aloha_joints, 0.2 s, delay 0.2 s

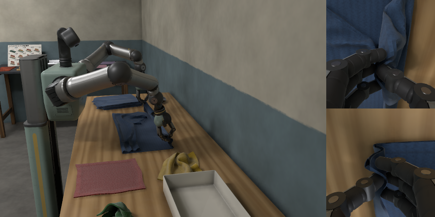R joints 115 31 -121 105 -60 1 -25, 588 -149 53, 28 5 -96, -95 -13 -28, 0, tips 0 -5 142, 23 3 144, 0 13 147, -23 4 144. L joints 136 58 -129 120 -78 16 -26, 467 332 125, 9 1 -100, 99 14 9, 0, tips 0 4 143, 23 -2 144, 0 -14 148, -23 -2 144. Torso joints 615. Base. Camera 450 -1653 674, 7 95 -29, 100 -7 0
[2.368, 1.013, -2.244, 2.092, -1.365, 0.272, -0.448, 0.00, 0.000, 0.004, 0.143, 0.023, -0.002, 0.144, 0.000, -0.014, 0.148, -0.023, -0.002, 0.144, 2.003, 0.538, -2.116, 1.833, -1.041, 0.022, -0.435, 0.00, 0.000, -0.005, 0.142, 0.023, 0.003, 0.144, 0.000, 0.013, 0.147, -0.023, 0.004, 0.144, 0.615, 0.000, 0.000, 0.000]

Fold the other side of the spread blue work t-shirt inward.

[2.350, 1.103, -2.245, 2.267, -1.359, 0.176, -0.349, 0.00, 0.000, -0.005, 0.138, 0.023, -0.001, 0.144, 0.000, -0.001, 0.143, -0.023, -0.001, 0.144, 1.996, 0.574, -2.123, 1.924, -1.018, -0.084, -0.397, 0.00, 0.000, 0.003, 0.138, 0.023, 0.002, 0.143, 0.000, 0.004, 0.143, -0.023, 0.004, 0.144, 0.615, 0.000, 0.000, 0.000]
